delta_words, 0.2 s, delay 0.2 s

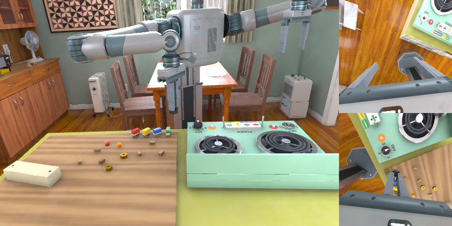R -3 342 842, -1 100 0, -54 0 -84, 12. L 573 177 1094, 0 100 0, -89 0 -46, 128. Base. Camera 507, -2 40 92, 100 5 0

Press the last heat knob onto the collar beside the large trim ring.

R right 131 up 1 near 8 ccw 38 close 12 L away 1 tipaway 0 B500500500
